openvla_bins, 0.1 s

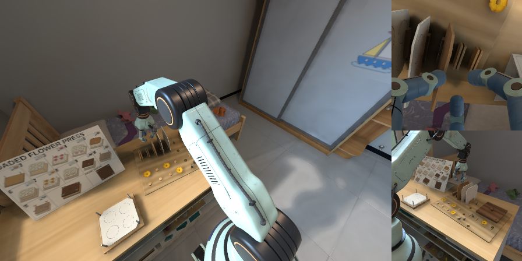R -276 34 770, -12 72 68, -95 11 -28, 30, tips 0 -23 146, 20 11 146, -20 12 147. Base. Camera 751, 0 -72 -70

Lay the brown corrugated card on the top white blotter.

128 123 133 136 121 117 54 128 128 128 128 128 128 128 128 128 128 128 128
